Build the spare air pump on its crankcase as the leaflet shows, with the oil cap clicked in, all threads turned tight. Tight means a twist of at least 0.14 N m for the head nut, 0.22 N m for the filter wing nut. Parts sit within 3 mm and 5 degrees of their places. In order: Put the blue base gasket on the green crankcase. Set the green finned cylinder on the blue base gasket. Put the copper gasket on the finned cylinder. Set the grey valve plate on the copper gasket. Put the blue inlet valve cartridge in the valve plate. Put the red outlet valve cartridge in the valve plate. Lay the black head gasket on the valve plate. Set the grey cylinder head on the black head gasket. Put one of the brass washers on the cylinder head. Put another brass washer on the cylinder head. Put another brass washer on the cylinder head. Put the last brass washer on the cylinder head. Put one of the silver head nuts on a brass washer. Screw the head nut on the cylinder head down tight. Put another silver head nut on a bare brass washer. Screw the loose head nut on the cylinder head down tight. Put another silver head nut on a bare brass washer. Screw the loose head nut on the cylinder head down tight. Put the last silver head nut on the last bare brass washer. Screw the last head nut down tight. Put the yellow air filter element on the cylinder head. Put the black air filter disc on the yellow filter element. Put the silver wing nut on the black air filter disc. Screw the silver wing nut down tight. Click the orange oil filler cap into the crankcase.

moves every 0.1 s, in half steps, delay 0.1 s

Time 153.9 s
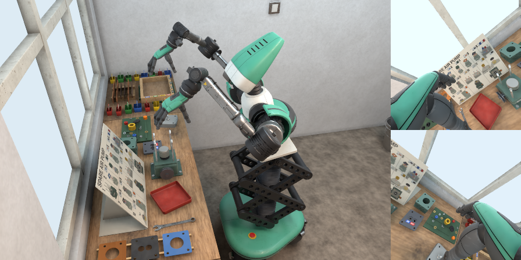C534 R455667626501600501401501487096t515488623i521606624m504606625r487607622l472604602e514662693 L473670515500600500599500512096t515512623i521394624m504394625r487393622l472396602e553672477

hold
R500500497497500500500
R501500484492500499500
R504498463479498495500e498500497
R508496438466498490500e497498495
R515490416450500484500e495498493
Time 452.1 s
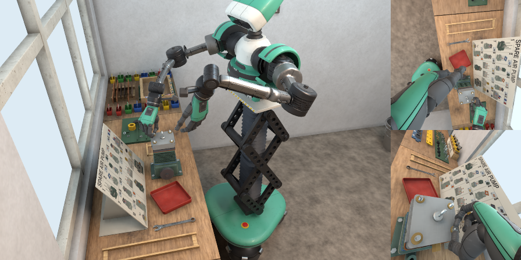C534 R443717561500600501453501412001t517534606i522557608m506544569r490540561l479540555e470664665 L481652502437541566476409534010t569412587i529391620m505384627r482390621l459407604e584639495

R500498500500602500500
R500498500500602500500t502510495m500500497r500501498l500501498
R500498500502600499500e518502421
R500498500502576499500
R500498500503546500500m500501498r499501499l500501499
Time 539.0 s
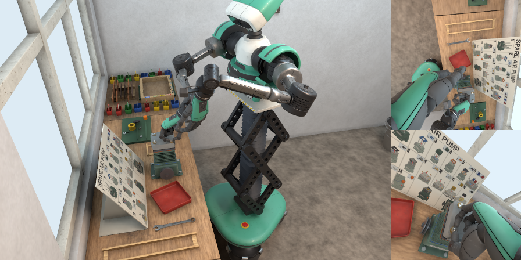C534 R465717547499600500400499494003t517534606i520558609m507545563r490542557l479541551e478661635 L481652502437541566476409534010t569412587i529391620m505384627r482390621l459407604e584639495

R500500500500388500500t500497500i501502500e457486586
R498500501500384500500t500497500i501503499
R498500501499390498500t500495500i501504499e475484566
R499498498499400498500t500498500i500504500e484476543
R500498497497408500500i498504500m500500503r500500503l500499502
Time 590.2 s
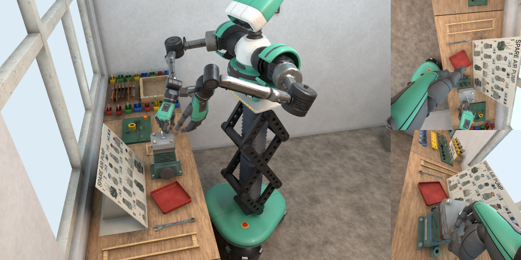C534 R462716566500600500464500407004t518533606i518558608m506545563r490543556l478541551e468653672 L481652502437541565476409534010t569412587i529391620m505384627r482390621l459407604e584639495

R502500499500422500500t500496500i500504500
R500498500500422500500t500496500i499504500
R500500500499420498500t500499500i499504500m500499502r500499501l500499501
R502500499499414498500m500499505r500498504l501498503e505524455
R503500498498406501500i500501500m500499506l501498505
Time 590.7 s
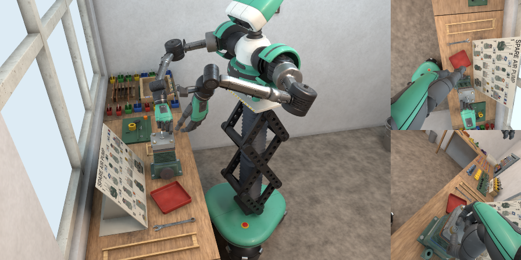C534 R462716565500600500534500406011t518529606i518564608m506545564r490542557l478541552e468655669 L481652502437541565476409534010t569412587i529391620m505384627r482390621l459407604e584639495

R503498498498398501500m500500506r500498504l501499503
R504500499500390500500m500500506r500499505l500500502
R504500499500384500500m500500505l500500502e540492368
R504500499500384500500r500501503
R506498501500414500500m500500502r500500502l501500502
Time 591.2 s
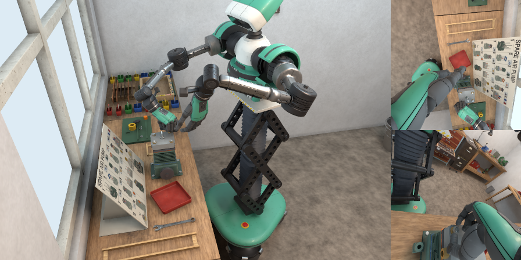C534 R462716565500600499597500476010t518529606i518564608m506544573r490540564l478539557e473658644 L481652502437541565476409535010t569412587i529391620m505384627r482390621l459407604e584639495

R504498502503458500500l501500502
Rr500500501
Rl500500502
Rl500500501
hold
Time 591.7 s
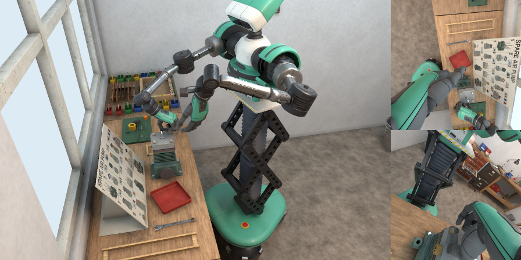C534 R463716565501600500600499505010t518529606i518564608m506544574r490540566l479539559e481656629 L481652502437541565476409535010t569412587i529391620m505384627r482390621l459407604e584639495

Rt499503500i500496500
R502500499500502500500t500505500i501495500
R500500500500504500500i501495500
R498500501500506500500t500502500i501495500
R500500500500514500500t500497500i500495500
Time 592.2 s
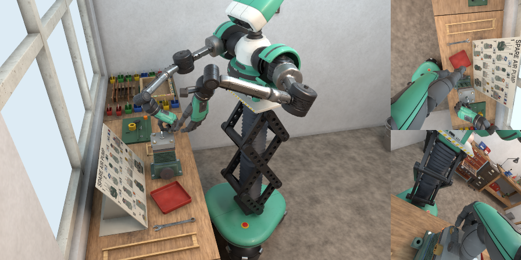C534 R463716565500600500600500503004t518533606i519560608m506544574r490540566l479539559e481656629 L481652502437541566476409534010t569412587i529391620m505384627r482390621l459407604e584639495

R500500500498530501500t500497500i500495500
R498500501498548501500t500502499i500498498e462502568
R496498501500572500500t501507497i501495496m500500497r500500497l500500498
R494498502500592500500t501511495i502491493l501500497
R495498503500600500500m500500497r500500497
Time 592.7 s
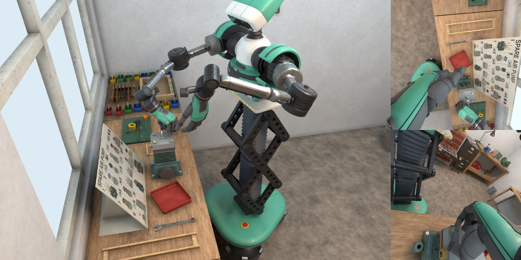C534 R462716565499600500588501452002t518534606i518558608m507544572r490540564l479539558e472658648 L481652502437541566476409534010t569412587i529391620m505384627r482390621l459407604e584639495

R497498502500600500500t501510496i503488493m500500497r500500497l501501497e477492606
R498498504498600501500m500500497r500500497
R498498504497596500500m500500497r500500497l500500498e488466574
R500500503497588500500i495490494m500500497r500500497l500500498
R501500502497580500500
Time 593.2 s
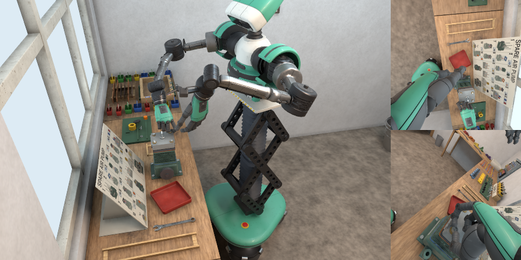C534 R462716565500600501526501403000t516534606i527555608m507544568r490540560l479540555e468654667 L481652502437541566476409534010t569412587i529391620m505384627r482390621l459407604e584639495

R500500503500576500500t504510495m500500497r500501497l500501498e498484518
R497500502500576500500e503526515
R497500502500578500500m500500497l500501498e507554507
R497500502498564501500
R497500502498540501500m500501498r500501499l500501499
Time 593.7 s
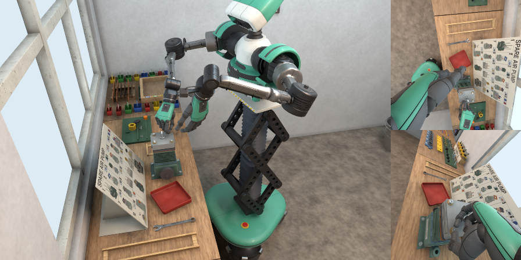C534 R462716566500600500458500409001t518534606i520557609m507544564r490541557l478541552e468655672 L481652502437541566476409534010t569412587i529391620m505384627r482390621l459407604e584639495

R498500501500520500500
hold
Rr499502499
hold
Rt501509495i500490494
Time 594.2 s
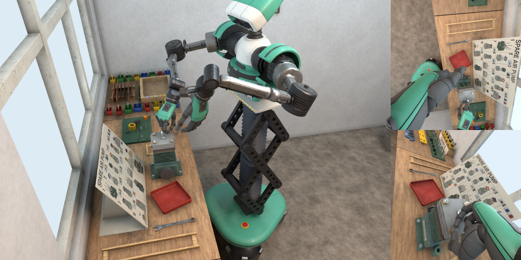C534 R462716566499600500447500415002t519534607i520557609m507545563r490543556l478542551e468657671 L481652502437541566476409534010t569412587i529391620m505384627r482390621l459407604e584639495

R498500501500496500500t501504498i500496498r500499500
R498500501500492500500t500499500i501500500
R498500501500468500500i501501500e497484507
R500502500502438499500t499498500i500502500
R502500499500424500500t499497500i500503500
